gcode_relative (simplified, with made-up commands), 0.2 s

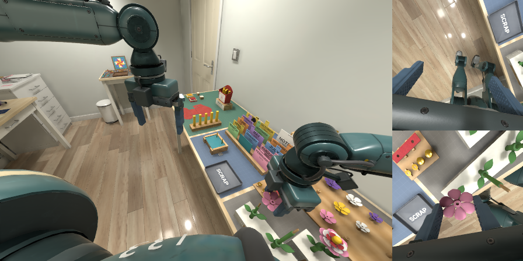R 334 -114 183, 0 -1 -100, -96 -29 0, 51. L 353 222 340, 0 0 -100, 0 -100 0, 110. Base. Camera 110 29 550, 74 27 -62, 34 -94 0

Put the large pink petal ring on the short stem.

T1 G91 G1 X-0.8 Y0.8 Z0.6 A0.0 B0.0 C0.0 S50.5
